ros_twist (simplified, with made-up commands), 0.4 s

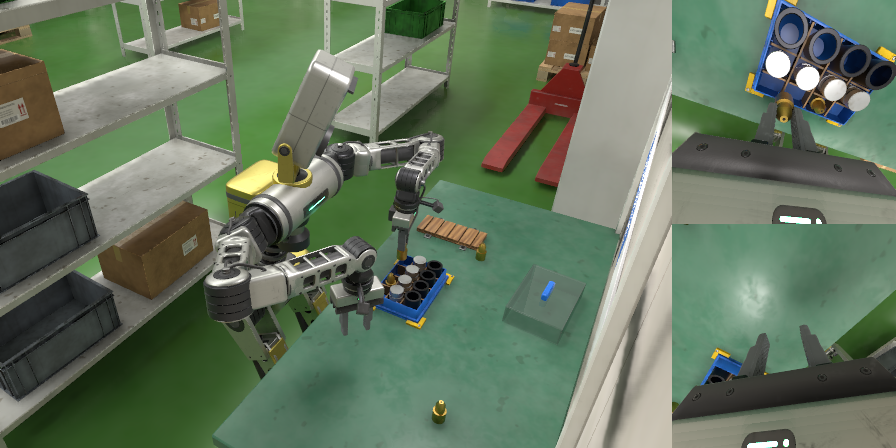R 341 -200 142, 0 0 -100, -65 -76 0, 44. L 290 175 120, 0 1 -100, 16 -99 -1, 21. Base. Camera 758 -1018 1059, -41 71 -57, 86 51 1

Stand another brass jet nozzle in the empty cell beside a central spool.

right_twist: {linear: {x: 0.000, y: 0.000, z: 0.000}, angular: {x: 0.00, y: 0.00, z: 0.00}}
right_gripper: {position: 0.044}
left_twist: {linear: {x: 0.010, y: -0.047, z: -0.040}, angular: {x: 0.00, y: 0.00, z: 0.00}}
left_gripper: {position: 0.000}
cmd_vel: {linear: {x: 0.000, y: 0.000}, angular: {z: 0.000}}
